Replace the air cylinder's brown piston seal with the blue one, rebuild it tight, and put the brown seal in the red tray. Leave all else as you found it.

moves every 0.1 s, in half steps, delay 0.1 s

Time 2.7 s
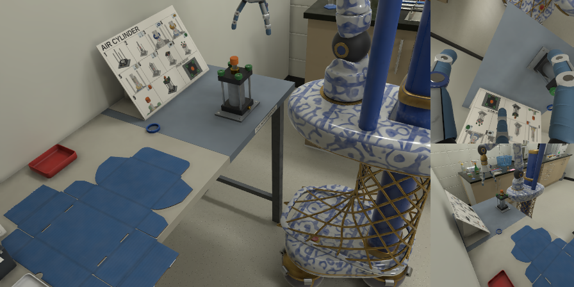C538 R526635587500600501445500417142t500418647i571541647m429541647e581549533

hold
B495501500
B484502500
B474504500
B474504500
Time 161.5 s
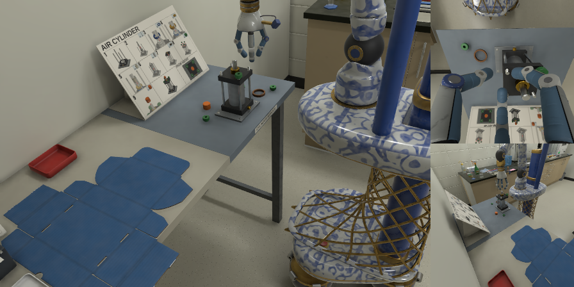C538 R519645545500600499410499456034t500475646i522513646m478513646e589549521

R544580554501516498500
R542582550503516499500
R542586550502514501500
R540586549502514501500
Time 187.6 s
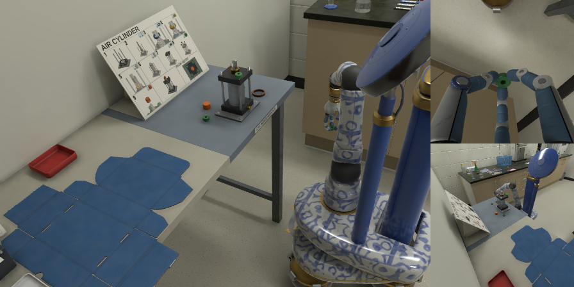C538 R610773613501600501416500554018t500485645i515508646m484509647e604673539

R481474500
R493490500
Ri486497494m517491491
hold
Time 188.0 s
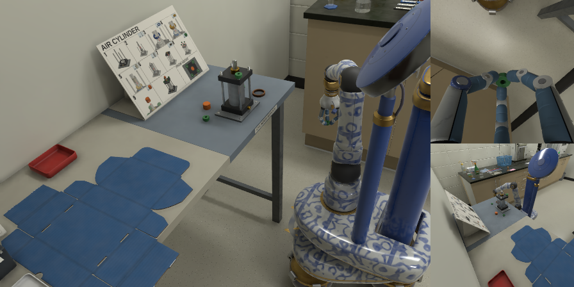C538 R607768613500600501415500553018t500485646i514508645m483509647e603673538

hold
R500498500
R500492500e501490503
R500484500e501480503
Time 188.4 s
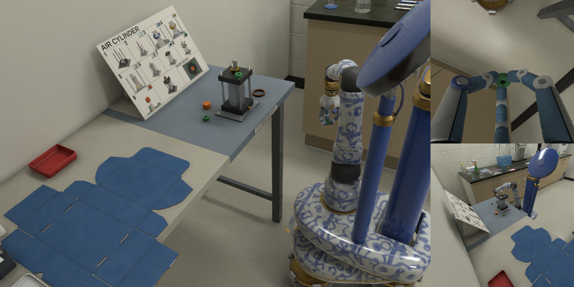C538 R607767613500600500415500553018t500485646i514509645m483509647e603672538

R500476500e501474503
R500470500e500472500
R500464500e500466500
R500460500t499508496m518492490e500460500
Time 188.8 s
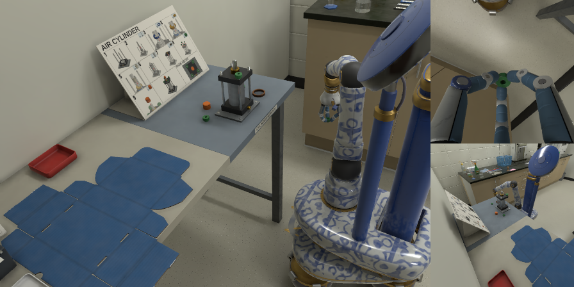C538 R607762613500600500415500553018t500485646i514509645m483509647e603666538

R500454500e500458500
R500450500e499458497
R500452500e499458497
R500456500e500458500
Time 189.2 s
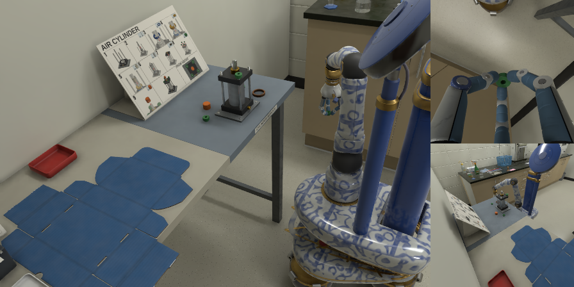C538 R607753613500600501415500553018t500485645i514509645m483509647e603659538

R500458500e499458502
R500456500e500458500
R500460500e502460501
R500460500e500460500
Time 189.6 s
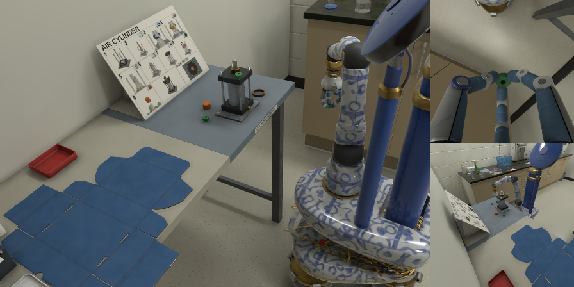C538 R607742613500600500415500553018t500485645i514509645m483509647e603648538

R500462500t499507497i486497495m518491490e499460502
R500458500e500458500
R500456500e500458500
R500456500e500458500
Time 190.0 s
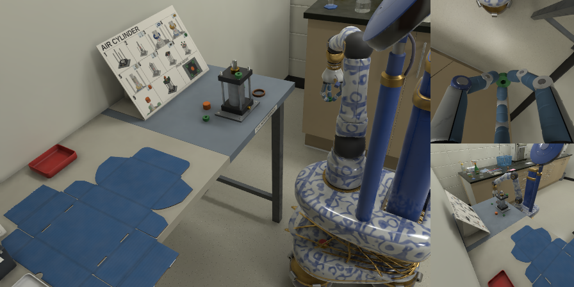C538 R607734613500600500415500553018t500485646i515509646m483509647e603641538

R500460500e500458500
R500458500e500458500
R500458500e500458500
R500460500e500458500
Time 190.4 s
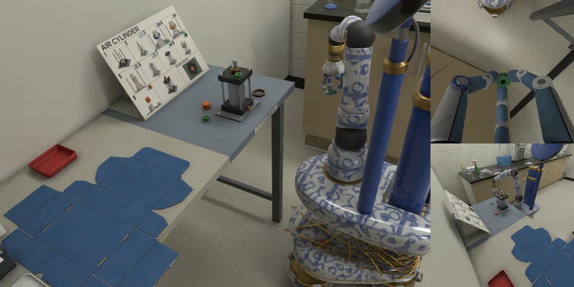C538 R607725613500600500415500553018t500485646i515509646m483509647e603632538

R500456500t499507497i486498493m519492489e500458500
R500456500e500458500
R500458500e500458500
R500462500e502460501
